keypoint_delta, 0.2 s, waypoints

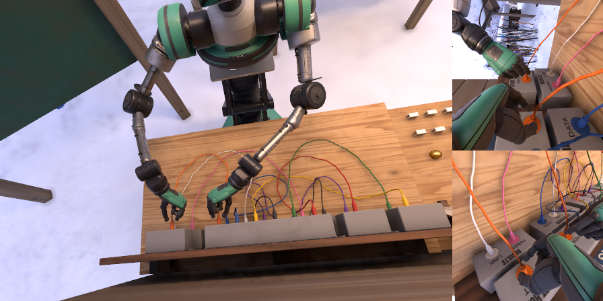R -357 851 77, -32 56 -77, 83 55 5, 12, tips 15 29 124, 19 67 125, 7 45 67, -10 42 58, -22 41 52. L -183 853 87, -12 62 -78, 98 21 1, 12, tips 16 -28 124, 16 -66 126, 7 -44 66, -10 -40 59, -22 -42 53. Base. Camera 1021, -17 92 36, 98 18 0

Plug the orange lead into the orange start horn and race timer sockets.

R479483543516510497528506498t500498500i497500501m500500505r500497504l500498506 L490483545530499500520507499t500501500i499499499m500499503r500500503l502503504 B500500500
